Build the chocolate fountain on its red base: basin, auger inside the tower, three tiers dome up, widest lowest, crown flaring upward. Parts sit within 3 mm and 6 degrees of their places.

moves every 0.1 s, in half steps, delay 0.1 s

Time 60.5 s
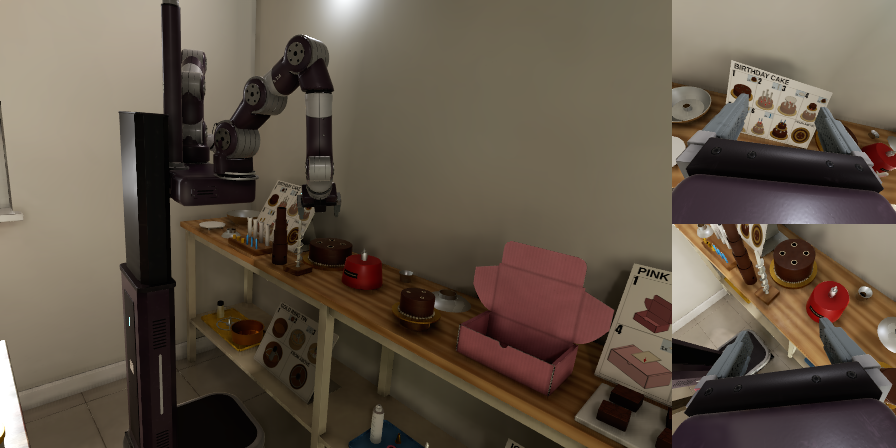C513 R490566551499566575599489511094e478460515 L403538698573534560566490425094e363451649

hold
R500498500 B498502495
B492508482
B484515465
L488498501 B477522449
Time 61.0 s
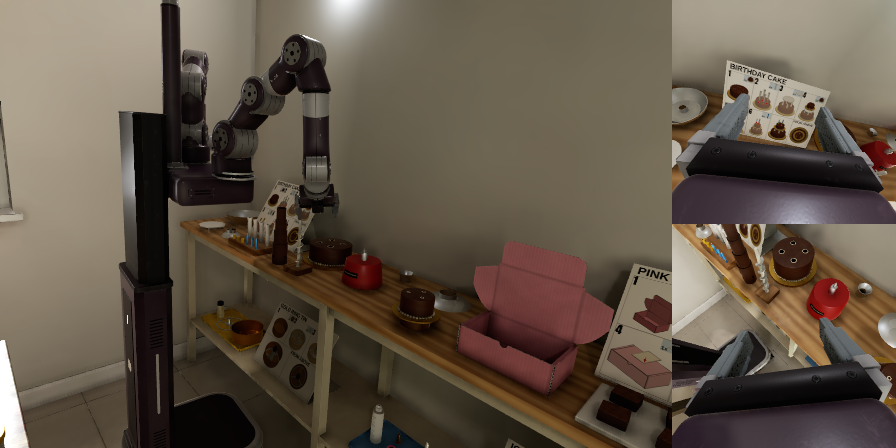C513 R488567548501566575599490507094e475460513 L406538698574534557563491423094e363451650

B472528438
B469531432
B469531431
B472528436
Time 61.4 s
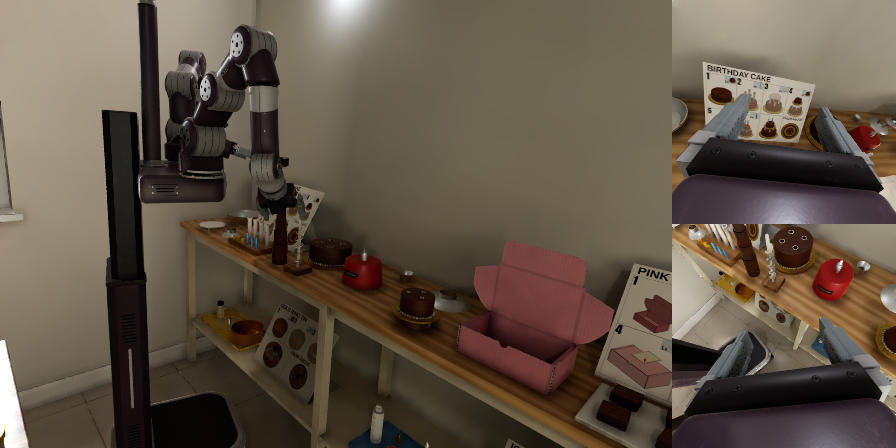C513 R463566533515566574599489489094e449460501 L409538695584534543549490413094e360451655

B477523447
B483517461
R506502501 B490509479
hold
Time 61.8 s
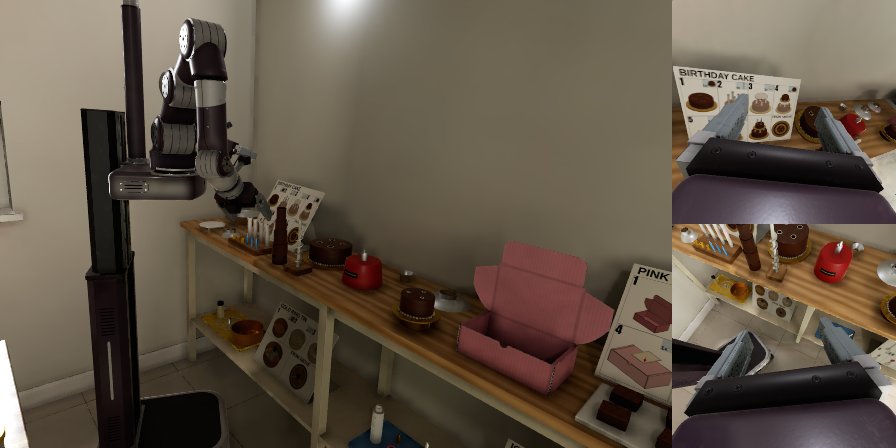C513 R443566524526566570596489475094e421460494 L413538693589534530536490407094e360451660

hold
hold
hold
hold
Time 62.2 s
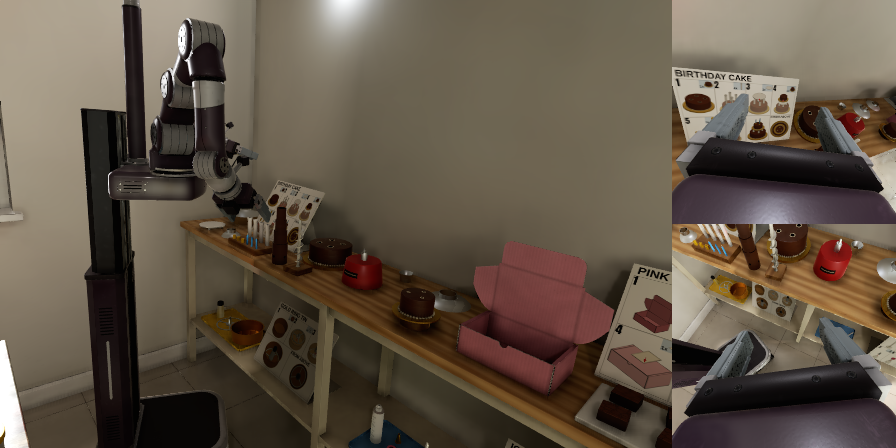C513 R445566524525566571596489475094e421460494 L414538692589534530536490407094e360451660

hold
R497502501 L496502503
R500512500e500512500 L500512500e500512500
R502524501e499524502 L501524498e501524498
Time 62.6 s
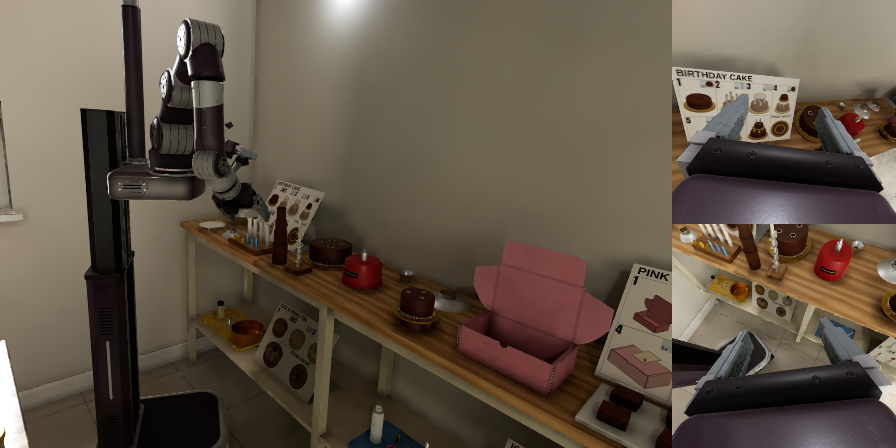C513 R444567524526566571596489475094e421461494 L414539692589534531536490407094e359452661

R500534500e498534504 L500536500e499536497
R499542502e501544498 L499544502e499544502
R499552502e505552494 L499554502e501552512
R499552502e505552494 L499552502e502552510
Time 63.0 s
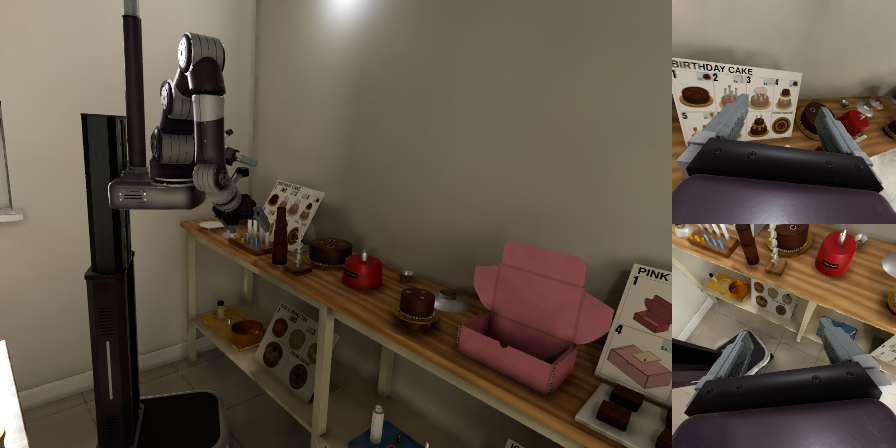C513 R444576524525566571596489475094e421470493 L414548692589534530536490407094e360461662

R500546500e501546498 L499546502e501546503
R498542499e497542501 L499542502e499542497
R498540499e497542501 L498542499e499542497
R499542502e500544500 L498542499e501542498
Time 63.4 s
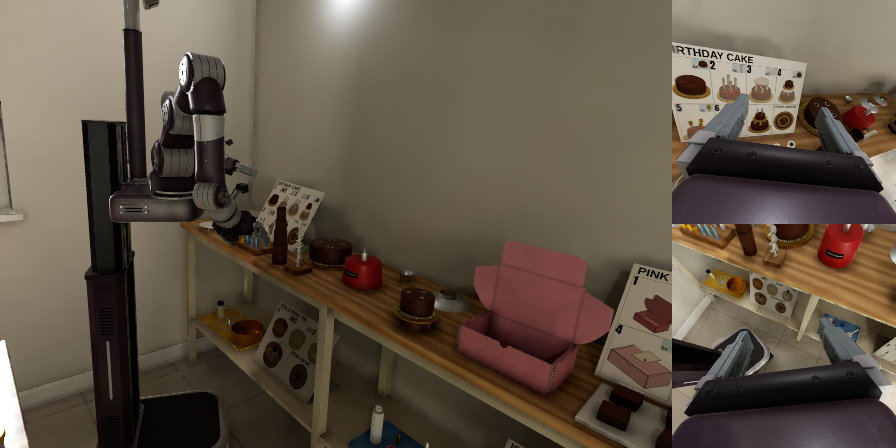C513 R444586524525566571596489475094e421480493 L414558692589534530536490407094e360471662

R499542502e500544500 L499542502e500542500
R499544502e500544500 L499544502e500544500
R500542500e499542502 L499542502e501542498
R500544500e500544500 L499544502e500544500
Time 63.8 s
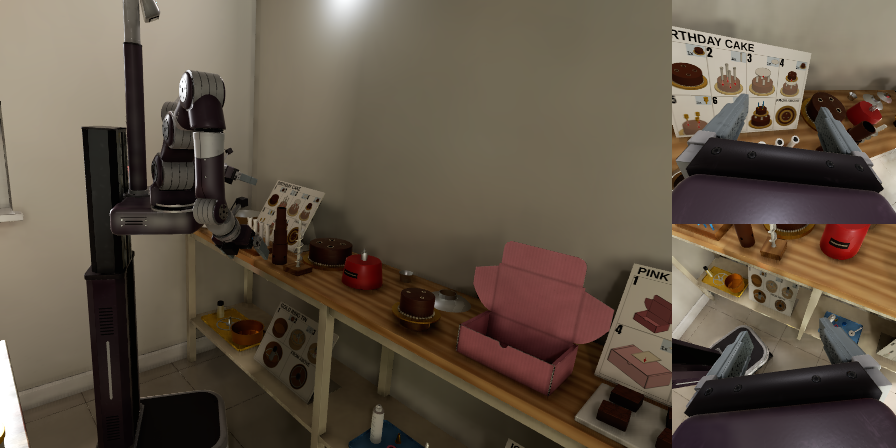C513 R444595524526566571596489475094e421489493 L414567692589534530536490407094e360480662

R499540502e499542502 L500542500e501544498
R499538502e499540502 L500540500e499542497
R500540500e500542500 L499540502e499540497
R498542499e501544498 L499542502e500542500
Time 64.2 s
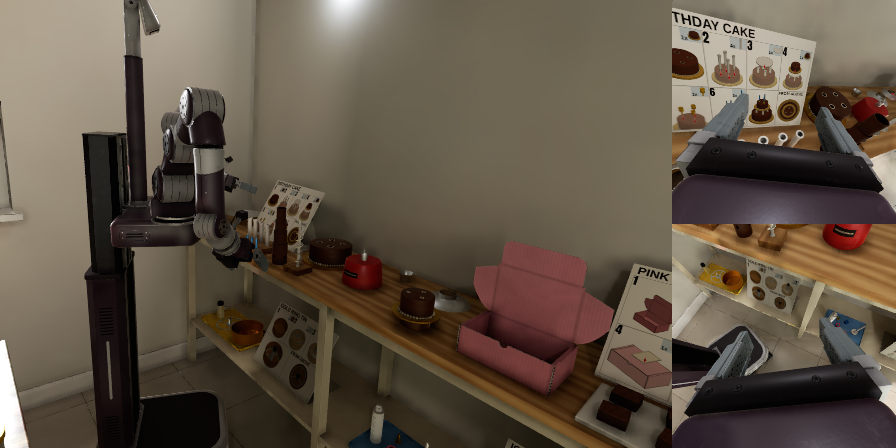C513 R444604524525566571596489475094e421498493 L414576692589534530536490407094e360489662

R498538499e497540501 L498538499e499540497
R499528502e494532508 L498530499e499532488
R499516502e495520506 L499518502e499520488
hold
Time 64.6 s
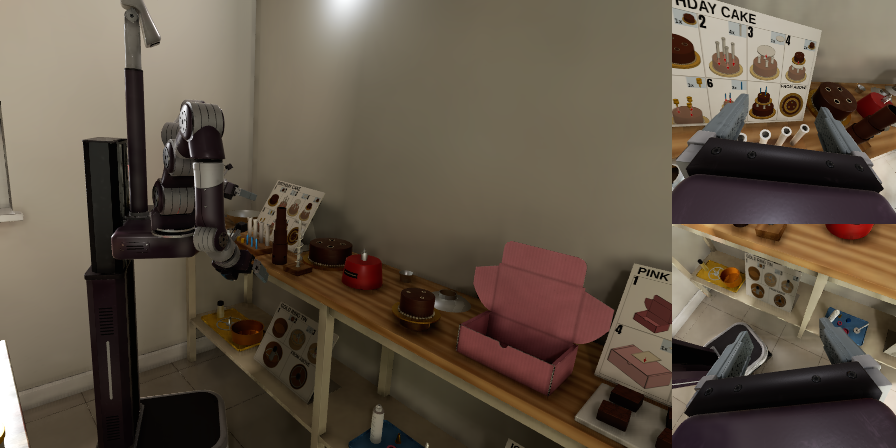C513 R444611524526566571596489475094e421504494 L414583692589534531536490407094e360495661

hold
hold
hold
L491508531499494502468
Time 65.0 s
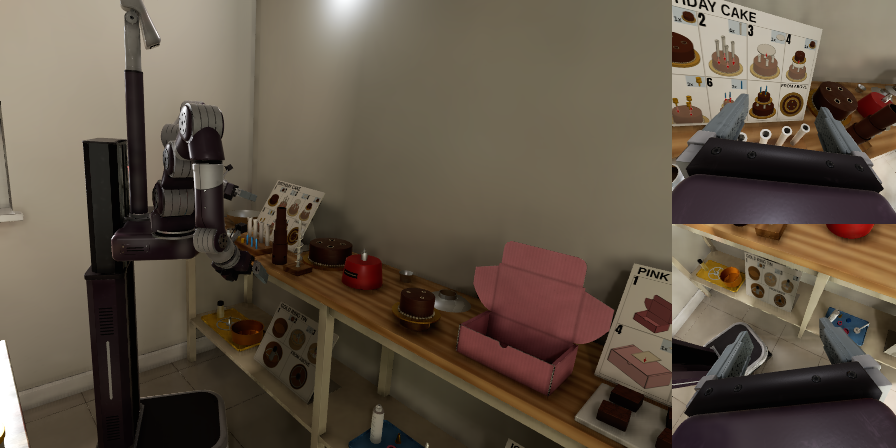C513 R444611524526566571596489475094e421505494 L414583692589534531536490407094e360496660

L483518567498486504500
L476524595496478507500
L472528609496474509500
L465528617495470511500
